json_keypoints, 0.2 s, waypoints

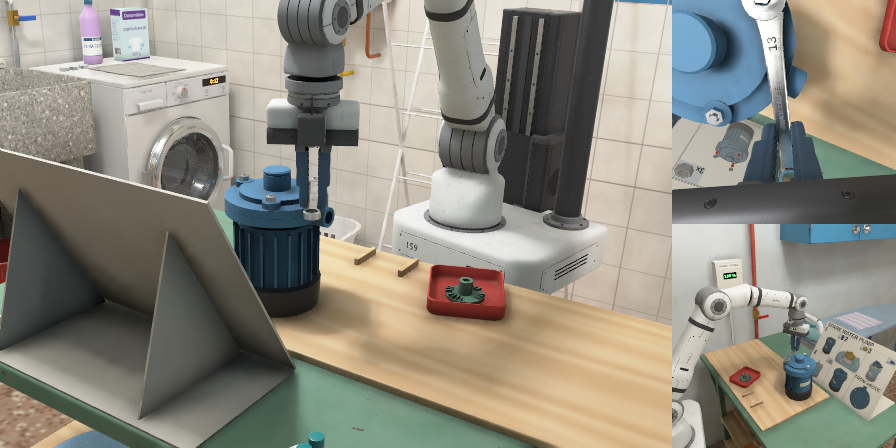R 626 151 198, -1 1 -100, -68 73 1, 12. Base. Camera 1234 792 493, -67 -66 -35, -71 71 3
{"arm": {"points": [627.1, 150.0, 317.9, 636.7, 138.9, 197.7, 614.8, 162.5, 198.1]}, "base": [0.0, 0.0, 0.000]}

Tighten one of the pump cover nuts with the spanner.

{"arm": {"points": [626.9, 149.0, 317.6, 633.7, 142.0, 197.6, 620.0, 156.6, 197.6]}, "base": [0.1, 0.0, 0.000]}
